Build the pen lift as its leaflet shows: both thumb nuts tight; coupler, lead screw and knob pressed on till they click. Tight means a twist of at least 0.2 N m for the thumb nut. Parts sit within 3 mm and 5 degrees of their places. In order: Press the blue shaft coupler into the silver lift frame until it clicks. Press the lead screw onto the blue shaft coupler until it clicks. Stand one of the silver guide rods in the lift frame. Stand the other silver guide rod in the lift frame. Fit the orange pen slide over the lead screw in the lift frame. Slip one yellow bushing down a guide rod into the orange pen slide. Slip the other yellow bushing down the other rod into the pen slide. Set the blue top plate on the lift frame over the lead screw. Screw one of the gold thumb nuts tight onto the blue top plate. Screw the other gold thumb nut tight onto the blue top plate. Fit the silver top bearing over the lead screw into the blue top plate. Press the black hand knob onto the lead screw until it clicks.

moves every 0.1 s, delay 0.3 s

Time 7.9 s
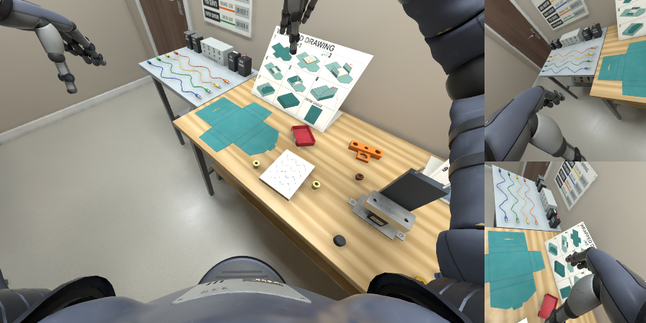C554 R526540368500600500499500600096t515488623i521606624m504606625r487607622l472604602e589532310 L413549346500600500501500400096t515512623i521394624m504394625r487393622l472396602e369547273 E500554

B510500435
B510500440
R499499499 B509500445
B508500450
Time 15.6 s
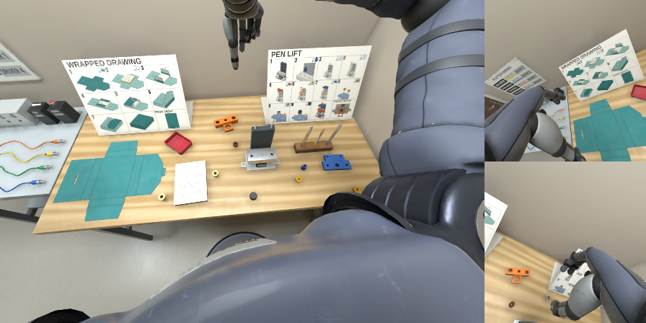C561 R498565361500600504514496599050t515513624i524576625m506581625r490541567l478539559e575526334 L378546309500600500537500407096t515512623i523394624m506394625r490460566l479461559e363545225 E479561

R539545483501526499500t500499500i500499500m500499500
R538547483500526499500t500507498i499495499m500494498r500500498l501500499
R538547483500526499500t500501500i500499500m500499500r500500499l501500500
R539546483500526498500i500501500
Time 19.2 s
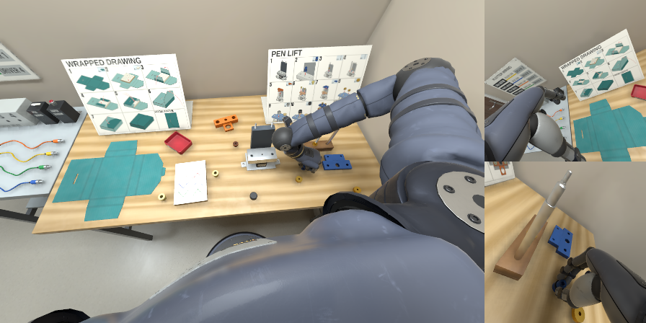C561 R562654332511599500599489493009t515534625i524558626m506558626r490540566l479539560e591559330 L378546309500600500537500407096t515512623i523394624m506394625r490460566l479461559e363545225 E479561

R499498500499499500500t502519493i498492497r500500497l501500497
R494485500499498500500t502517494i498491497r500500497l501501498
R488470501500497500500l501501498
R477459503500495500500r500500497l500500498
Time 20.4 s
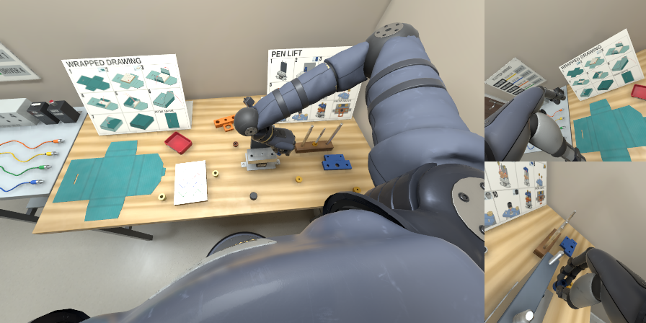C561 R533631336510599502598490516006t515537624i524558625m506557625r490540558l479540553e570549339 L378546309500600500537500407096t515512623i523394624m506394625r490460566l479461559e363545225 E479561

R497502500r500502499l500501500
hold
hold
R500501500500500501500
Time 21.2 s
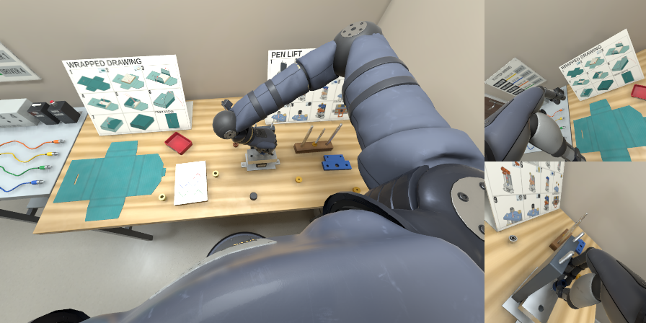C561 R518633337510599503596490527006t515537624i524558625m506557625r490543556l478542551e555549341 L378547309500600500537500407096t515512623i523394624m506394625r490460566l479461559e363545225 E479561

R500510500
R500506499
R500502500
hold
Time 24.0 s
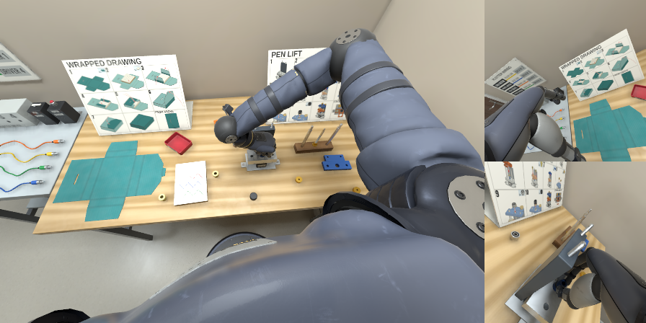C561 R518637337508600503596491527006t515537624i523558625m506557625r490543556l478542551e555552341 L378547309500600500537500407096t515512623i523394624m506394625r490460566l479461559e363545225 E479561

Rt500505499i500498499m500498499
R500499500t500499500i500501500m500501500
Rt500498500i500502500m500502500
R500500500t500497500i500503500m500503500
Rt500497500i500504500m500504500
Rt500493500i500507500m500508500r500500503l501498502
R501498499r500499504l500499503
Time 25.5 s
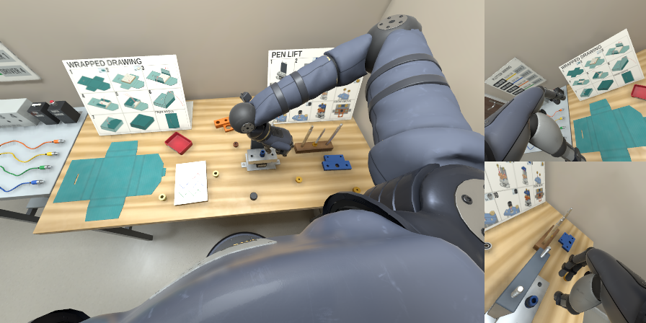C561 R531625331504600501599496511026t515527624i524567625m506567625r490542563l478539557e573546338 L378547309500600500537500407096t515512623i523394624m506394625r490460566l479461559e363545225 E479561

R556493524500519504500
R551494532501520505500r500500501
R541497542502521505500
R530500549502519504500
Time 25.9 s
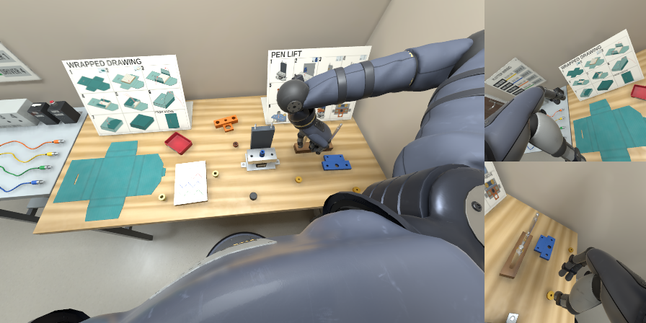C561 R556618332496600502598504481026t515526624i524567625m506567625r490541565l478539560e604543321 L378547309500600500537500407096t515512623i523394624m506394625r490460566l479461559e363545225 E479561

R519505542502514502500
R510510529502509501500
R504508514501505501500
R501502504
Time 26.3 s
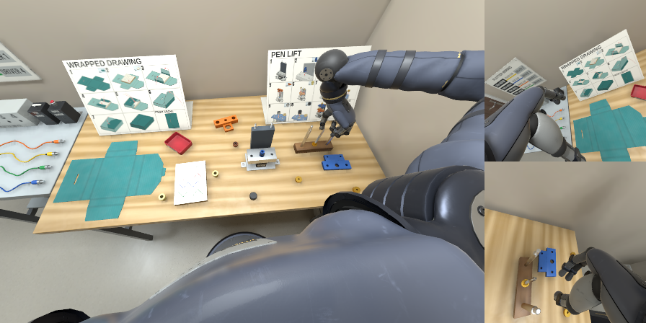C560 R573616347489599505589512455026t515526624i524567625m506567625r490541566l478539560e614545310 L378546309500600500537500407096t515512623i523394624m506394625r490460566l479461559e363545225 E479561

hold
hold
R499513501501500499500
R498525501t500505499i500498499m500498499r500500499l501500499
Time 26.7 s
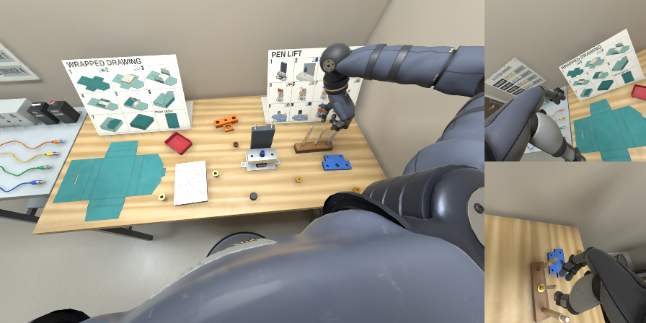C561 R578619357487599507582515444026t515526624i524567625m506567625r490541566l478539560e613545312 L378547309500600500537500407096t515512623i523394624m506394625r490460566l479461559e363545225 E479561

R499527500500499499500t500501500i500499500m500499500r500499500l501500500e493503508
R500522500t500505499i500498500m500498500l500500499e493500507
R500512499t501508498i499496499m500497499r500500497l500500498e497502504
R500503499t500499500i500500501m500500501r500501500l501500500e500503500
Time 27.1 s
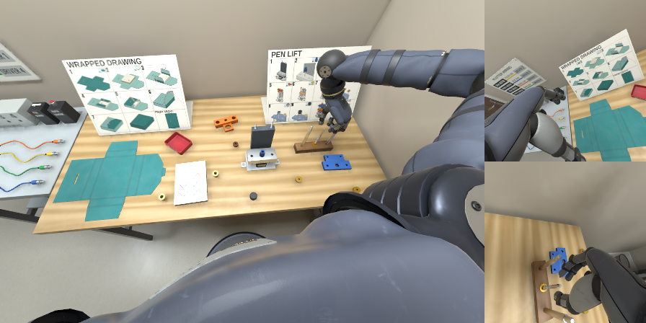C561 R577625358488599508582514445025t515527624i524567625m506567625r490541566l478539560e612546314 L378547309500600500537500407096t515512623i523394624m506394625r490460566l479461559e363545225 E479561

Ri500501501m500501501r500500501l500500501e500500500
Rr500500502l500500501
hold
hold
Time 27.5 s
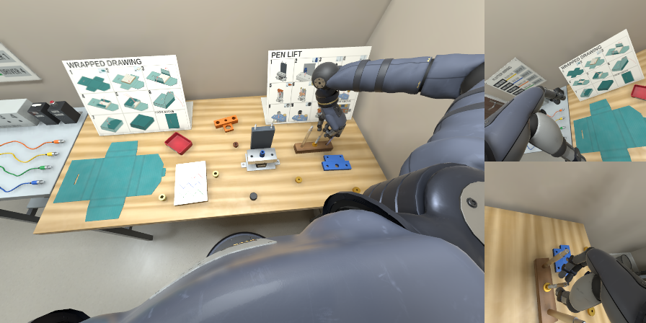C561 R577631357489599508583514445016t516533623i523564625m506564624r490540564l479539558e610547315 L378547309500600500537500407096t515512623i523394624m506394625r490460566l479461559e363545225 E479561

Rt500503501i498497500m499495499
Ri498495499m499495498
Rt500504501i499495499m499495499
Rt501507500i500494499m499495499
Rt501507500i500495499m499495499
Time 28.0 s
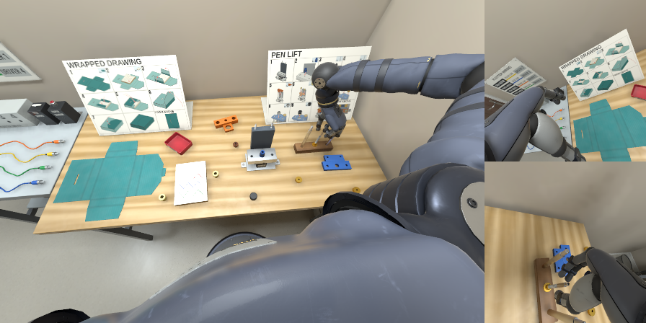C561 R577631357489599508583514445021t515529624i523565626m506565625r490540566l479539560e610547316 L378547309500600500537500407096t515512623i523394624m506394625r490460566l479461559e363545225 E479561

Ri499495498m499495498
Ri499494498m500495498
Rm500495498
Ri500496499m500496498
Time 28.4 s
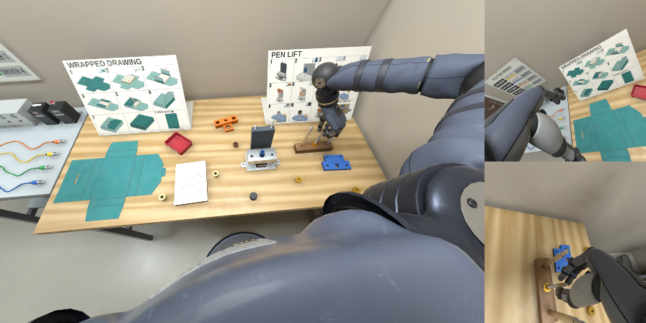C561 R577631357489599508583514445009t516534625i522559625m505559624r490540566l479539560e610547316 L378547309500600500537500407096t515512623i523394624m506394625r490460566l479461559e363545225 E479561

Rt499500499i500496499m500496499
Rt498498499i500496499m501496499
Ri499495498m501496499
R500498500t499502499i499495498m501495498
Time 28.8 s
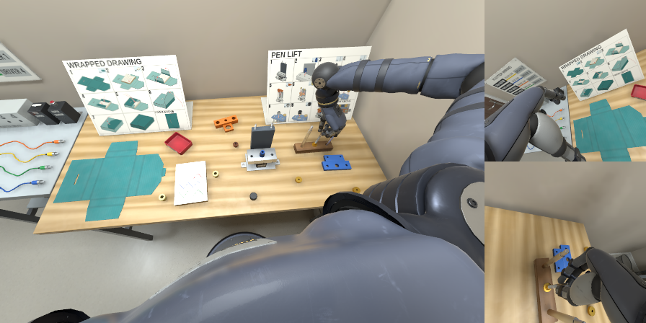C561 R577631357489599508583514445001t516537625i521553623m504552621r490540566l479539560e610547316 L378547309500600500537500407096t515512623i523394624m506394625r490460566l479461559e363545225 E479561

R500490500t499506498i499494497m500495497
R499480498t500510498i499494497m500495497
R495474488500497500500
R490472475500493500500
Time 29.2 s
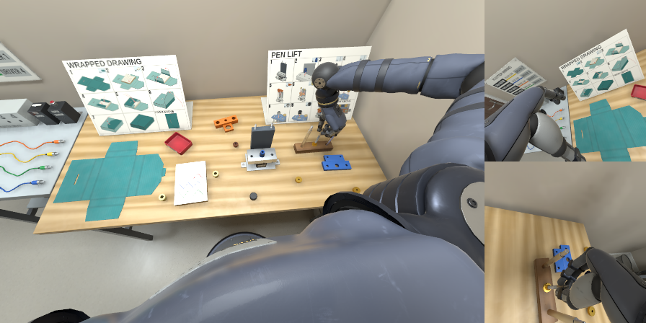C561 R577631357489599508583514445000t515533625i520549622m505549621r490540566l479539560e610547315 L378547309500600500537500407096t515512623i523394624m506394625r490460566l479461559e363545225 E479561

R484473463500490500500t500507499i501499500m500500499
R478474456500487500500t500510498
R468476460500485500500t500511497m500499499
R458479467499485500500t501513496m500497499e485488517
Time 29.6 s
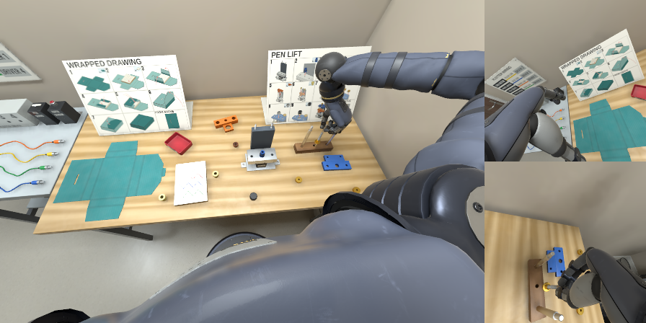C561 R575620352488599508585514450000t515534625i519548621m505549621r490540566l479539560e614546311 L378547309500600500537500407096t515512623i523394624m506394625r490460566l479461559e363545225 E479561

R450481476499486499500i499497498e471482532
R446483483499486499500t500512495e461479538
R443487491499485500500
R443490500499484501500
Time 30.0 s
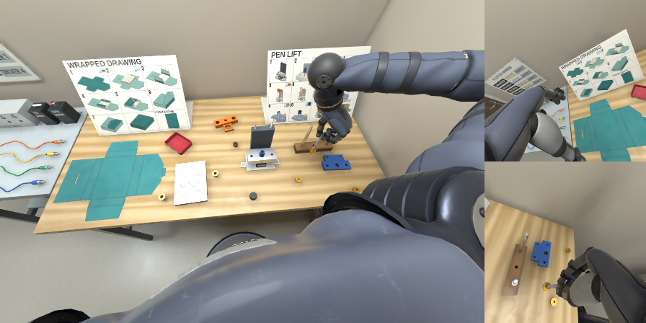C560 R561609335487599506594515469000t515537625i521550623m504551621r490540566l479539560e613543311 L378546309500600500537500407096t515512623i523394624m506394625r490460566l479461559e363545226 E479561

R444495512499484501500t498499500m500497499e443477530
R448499521499485501500t497499501e445479523
R460504520500489500500t498501500i500497499
R474508514500493501500t498504499m500499499
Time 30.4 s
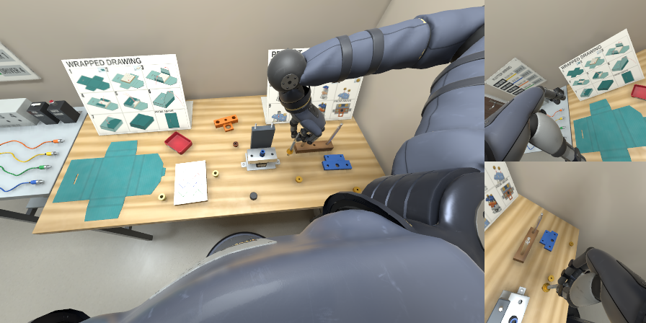C561 R540603330487599503598513488000t516539624i520551622m504551622r490540566l479539560e593534328 L378546309500600500537500407096t515512623i523394624m506394625r490460566l479461559e363545225 E479561

R488506507500496501500t500507499i499500500
Rt500509498i500499500m501498499
hold
R500500500t500502499
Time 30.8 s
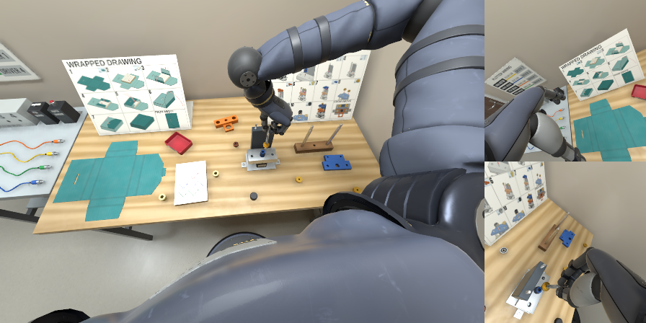C561 R519605338487599500599513508000t514535625i520549622m504550622r490540566l479539560e575530335 L378547309500600500537500407096t515512623i523394624m506394625r490460566l479461559e363545225 E479561

Rt500502498i500497499
R500501501498500500500t499500498
R501501501496500500500t499503498
R501500502495500500500t500506498
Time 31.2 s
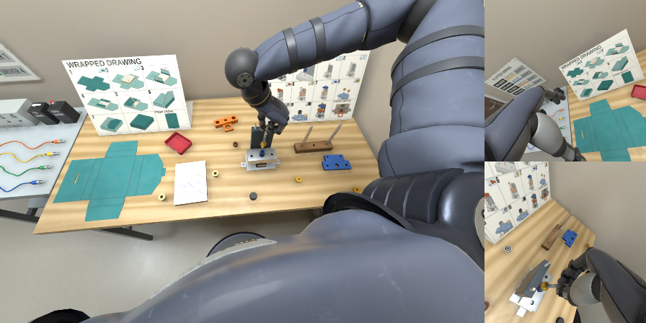C561 R518605338486599500599514510000t514537625i520550623m505552622r490540566l479539560e573530336 L378547309500600500537500407096t515512623i523394624m506394625r490460566l479461559e363545225 E479561

R501500502495500500500t501509498
R500500501497500500500
R500500500
hold
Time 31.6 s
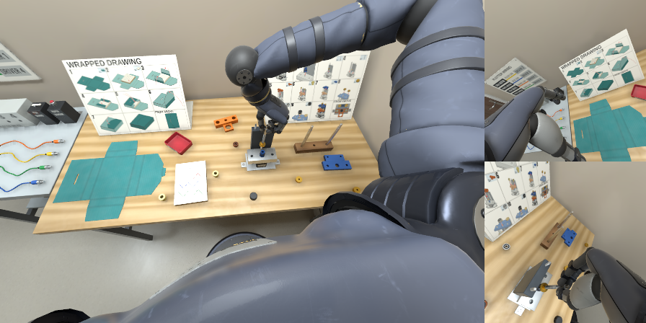C561 R518606339486599495599514509000t514535624i520548622m505550622r490540566l479539560e574531336 L378547309500600500537500407096t515512623i523394624m506394625r490460566l479461559e363545225 E479561

Rt500503500
Rt500504500
R500500499498500498500
R500501499497500496500t501506499i500498499
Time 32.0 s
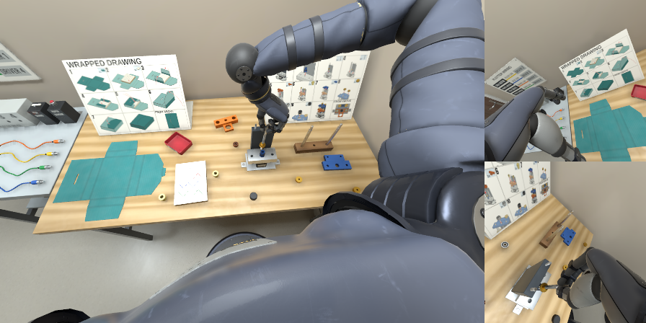C561 R518606339486599492599514509000t515536624i520549622m505551622r490540566l479539560e574531336 L378547309500600500537500407096t515512623i523394624m506394625r490460566l479461559e363545225 E479561

R500501500498500497500t501508499
R500502500t502510498i500497499
R501505500
R501508500
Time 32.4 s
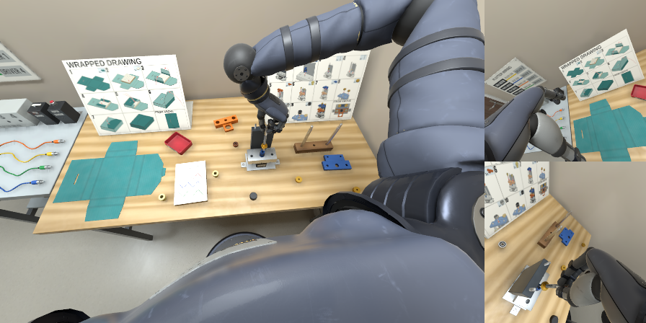C561 R519606339489599489599511508000t514536625i520549622m505551622r490540566l479539560e572532336 L378547309500600500537500407096t515512623i523394624m506394625r490460566l479461559e363545225 E479561

R500511500
R500512500
R500509499t499500499
Rt496498499i499500500m500501501
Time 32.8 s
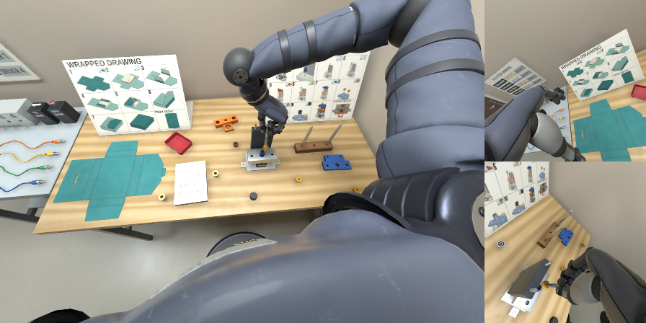C561 R519608339490599489599511508000t516537626i521549623m505552622r490540566l479539560e572533337 L378547309500600500537500407096t515512623i523394624m506394625r490460566l479461559e363545225 E479561

Ri500501500
Rt495500498i500502501
R501503500t496505497m500503502
R501498500t497509496
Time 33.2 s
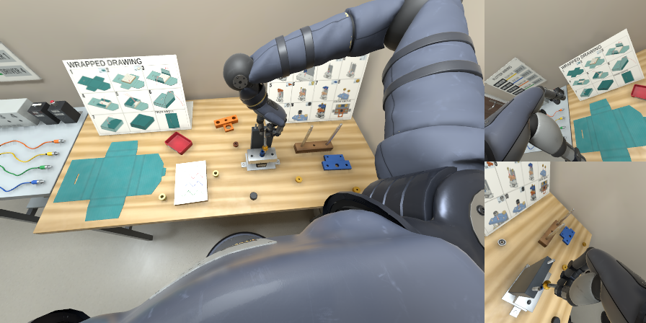C560 R519610339490599489599511508000t517535626i520546621m505548620r490540566l479539560e572534338 L378547309500600500537500407096t515512623i523394624m506394625r490460566l479461559e363545225 E479561

R500494499
R500495499t500503501
R500497500t501502501i500498499m500497499
Rt503502501
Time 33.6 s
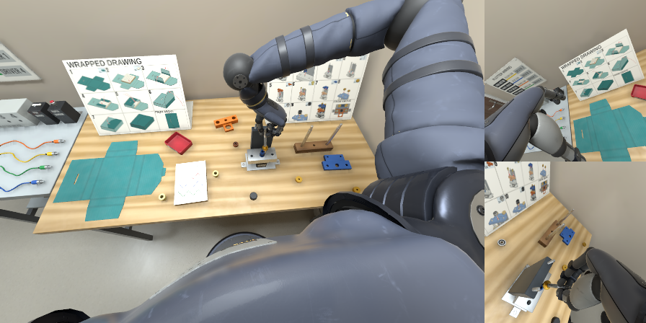C560 R519610339490599489599511508000t513535624i521548622m504550621r490540566l479539560e572534337 L378547309500600500537500407096t515512623i523394624m506394625r490460566l479461559e363545225 E479561

Rt503502501
Rt503503501i500499500
R500500501499500503500t503506499
R501500501498500506500
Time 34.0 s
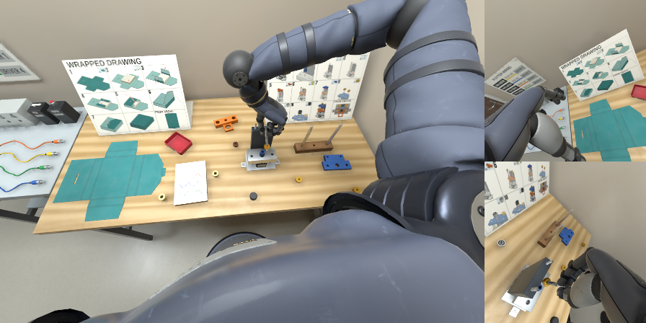C561 R518609338490599489599511508000t513535625i521549622m504552622r490540566l479539560e572533337 L378547309500600500537500407096t515512623i523394624m506394625r490460566l479461559e363545225 E479561

R502500501498500508500
R501499501498500507500
R501499500499500504500
R500500500
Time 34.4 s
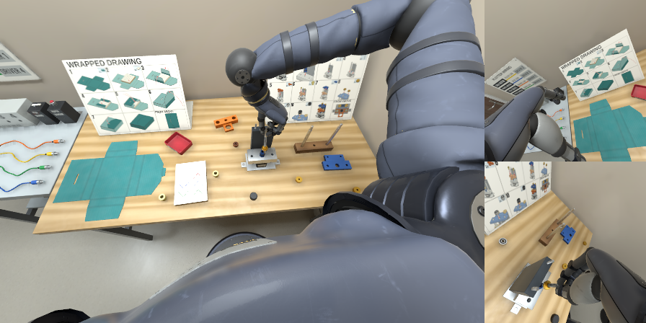C561 R518609339487598488599514508000t516537626i521549623m504551622r490540566l479539560e574534336 L378547309500600500537500407096t515512623i523394624m506394625r490460566l479461559e363545225 E479561

hold
hold
R500500499501500500500
R501500499503500500500
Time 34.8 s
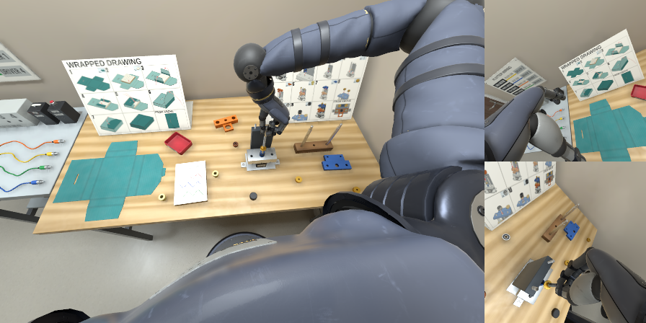C561 R518609339479597486597522508000t516537625i521549623m504551622r490540566l479539560e578534335 L378547309500600500537500407096t515512623i523394624m506394625r490460566l479461559e363545225 E479561

R501500499504500500500
R501500499503500500500
R500500499502500500500
hold
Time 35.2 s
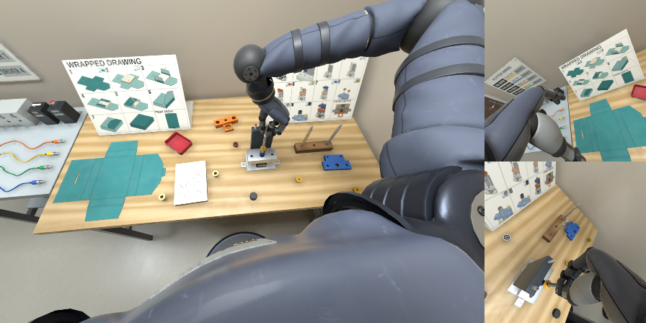C561 R518609339479597488597522508000t516537625i521549623m504551622r490540566l479539560e578534335 L378547309500600500537500407096t515512623i523394624m506394625r490460566l479461559e363545225 E479561

R500501500
R501502500
R501507500
R500510499e499501501
